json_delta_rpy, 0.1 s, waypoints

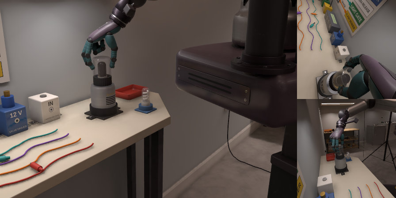R 574 146 166, 0 -1 -100, 37 93 -1, 47, tips 15 15 124, 25 75 125, 8 78 125, -10 42 56, -22 42 51. Camera -376 526 386, 82 -48 -31, -50 -86 0

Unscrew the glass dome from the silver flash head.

{"arm": {"position": {"x": 3.8, "y": -2.9, "z": 0.9}, "rotation": {"roll": 0.7, "pitch": 0.2, "yaw": 42.3}, "grip": 0.34, "thumb": {"thumb_x": 1.2, "thumb_y": 42.7, "thumb_z": -14.9}, "index": {"index_x": -3.7, "index_y": -21.5, "index_z": -5.8}, "middle": {"middle_x": -1.6, "middle_y": -21.8, "middle_z": -7.4}, "ring": {"ring_x": 0.0, "ring_y": 0.6, "ring_z": -0.1}, "little": {"little_x": 0.9, "little_y": -1.3, "little_z": 1.0}}}
